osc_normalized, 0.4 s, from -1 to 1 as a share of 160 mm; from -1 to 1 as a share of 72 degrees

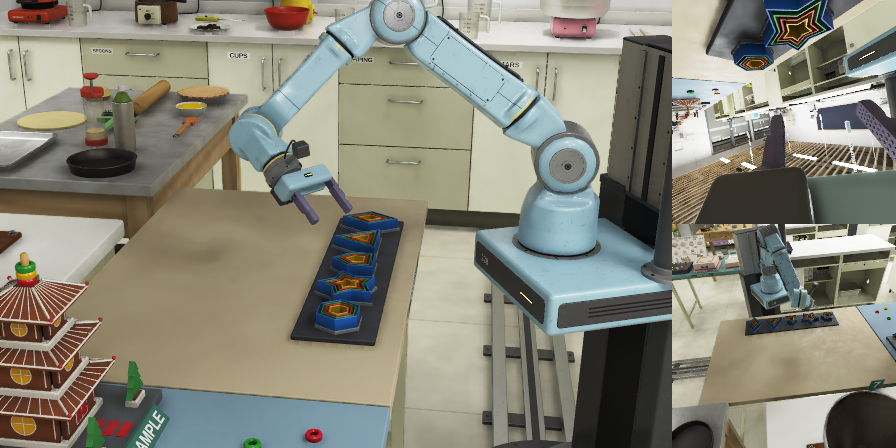R 543 14 958, -39 69 -61, -87 -49 -1, 72. Base. Camera 919 1495 1527, -25 -90 -36, -96 27 0

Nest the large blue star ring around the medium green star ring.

done
